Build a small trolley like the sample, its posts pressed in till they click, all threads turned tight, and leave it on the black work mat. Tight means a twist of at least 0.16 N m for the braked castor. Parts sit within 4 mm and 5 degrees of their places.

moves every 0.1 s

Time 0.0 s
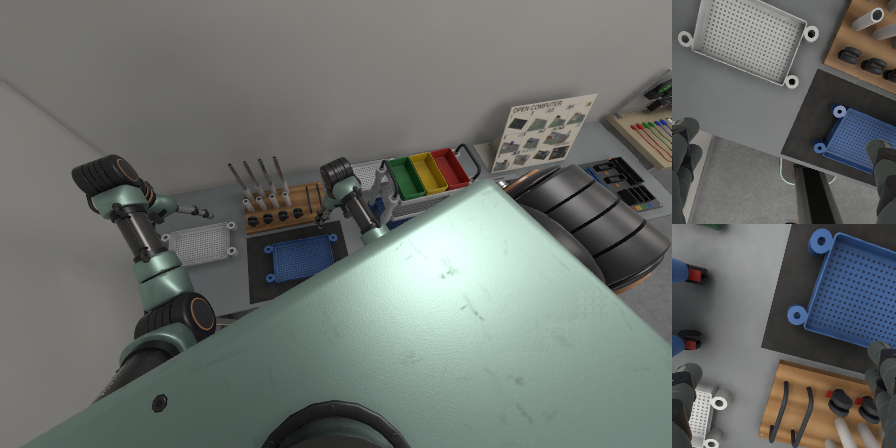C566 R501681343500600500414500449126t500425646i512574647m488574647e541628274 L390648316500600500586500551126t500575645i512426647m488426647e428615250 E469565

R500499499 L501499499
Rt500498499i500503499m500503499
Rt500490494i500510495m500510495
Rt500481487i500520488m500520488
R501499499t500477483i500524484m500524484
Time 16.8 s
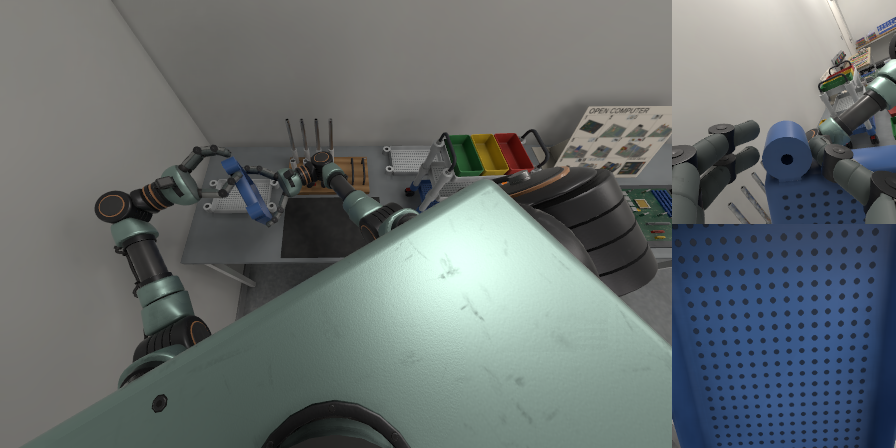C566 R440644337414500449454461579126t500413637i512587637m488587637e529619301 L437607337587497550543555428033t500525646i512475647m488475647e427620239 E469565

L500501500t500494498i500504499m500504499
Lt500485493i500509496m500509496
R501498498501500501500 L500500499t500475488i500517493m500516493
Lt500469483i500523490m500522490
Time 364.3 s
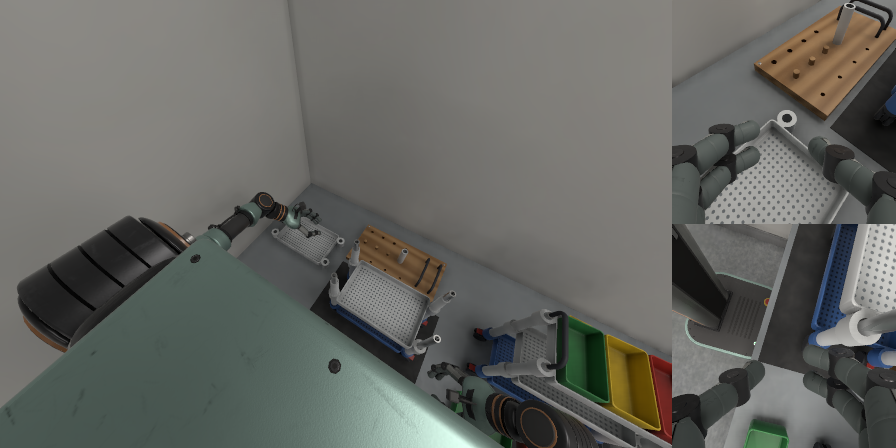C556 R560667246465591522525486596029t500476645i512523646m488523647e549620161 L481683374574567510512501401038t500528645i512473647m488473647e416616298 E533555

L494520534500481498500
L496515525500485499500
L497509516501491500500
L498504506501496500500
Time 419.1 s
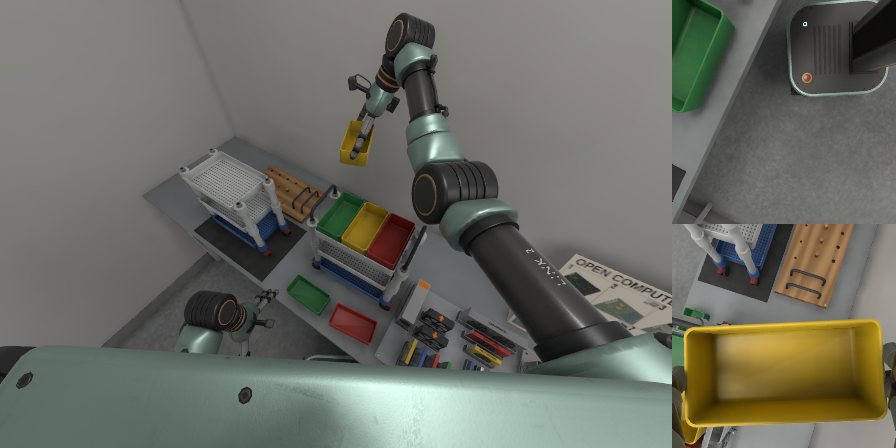C556 R516595389466594508523500597126t500418641i512580643m488582642e544567310 L448674280516599502484505401126t500602626i512398629m488399630e426620199 E503555

B496530491
B495536489
R497498498500500499500 B494541487
B493547485
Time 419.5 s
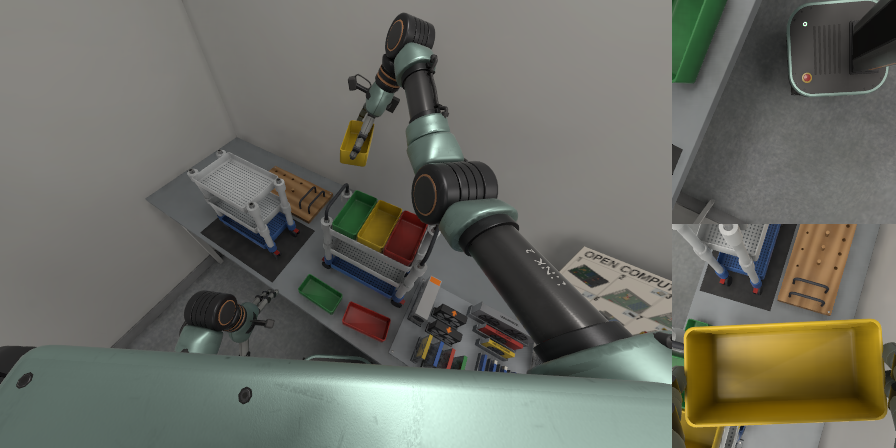C556 R516595389467594508523500597126t500418641i512580643m488582642e546567311 L448674280516599502484505401126t500602626i512398629m488399630e428620200 E503555

B493553484
B492557482
B492562480
R498499499 B491566479
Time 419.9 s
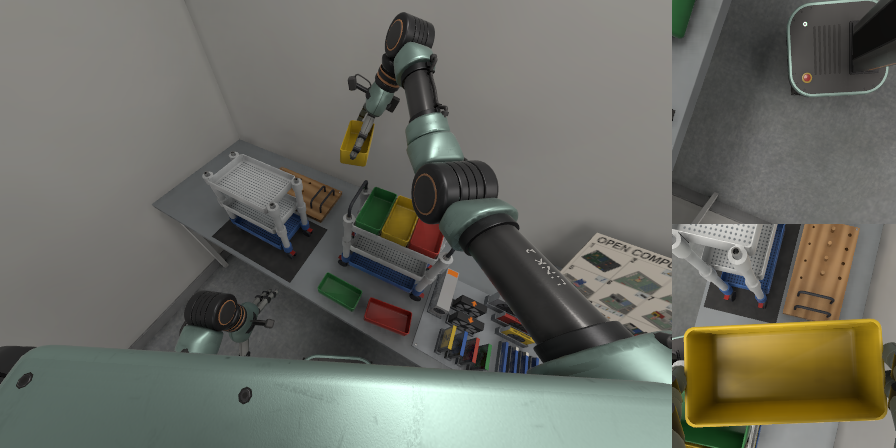C556 R516595389467594508523500597126t500418641i512580643m488582642e542567310 L448674280516599502484505401126t500602626i512398629m488399630e424620200 E503555

B491569479
B491574477
B491573477
B490576476
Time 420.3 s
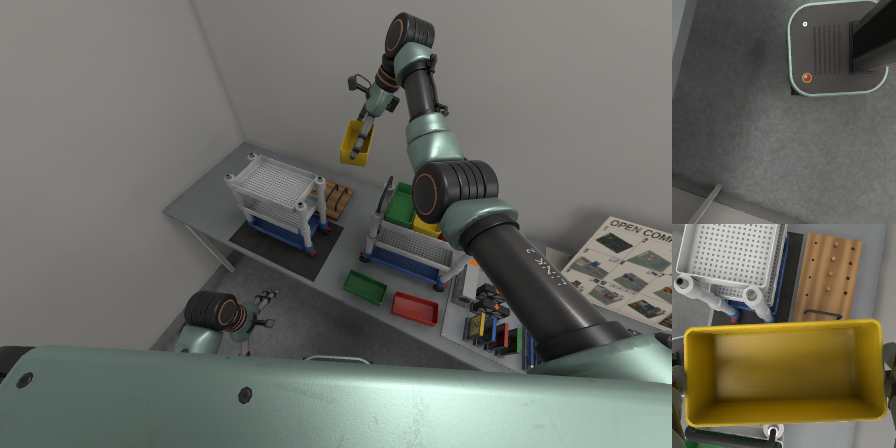C556 R516594390467594508523500597126t500418641i512580643m488582642e542567310 L448674280516599502484505401126t500602626i512398629m488399630e423620200 E503555

B490576477
B490577476
B490578476
B491575476
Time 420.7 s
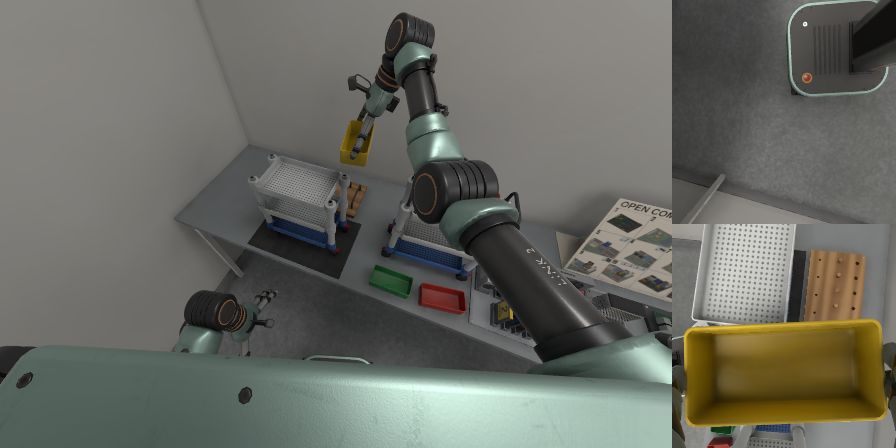C556 R516595389467594508523500597126t500418641i512580643m488582642e545567311 L448674280516599502484505401126t500602626i512398629m488399630e427620200 E503555

B491573477
B491571478
Rt500509504i500492503 B491568479
B492563480
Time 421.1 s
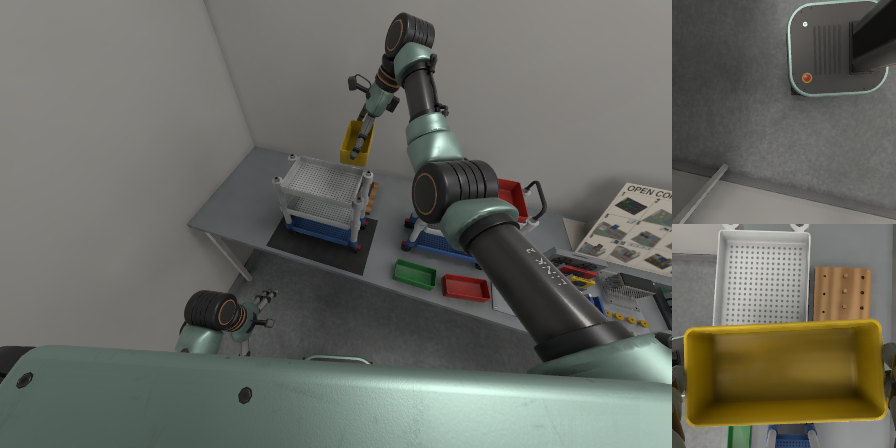C556 R516595390467594508523500597126t500418641i512580643m488582642e546567311 L449674280517599502484505401126t500602626i512398629m488399630e428620200 E503555

B492559481
B493554483
B493550485
B494543487
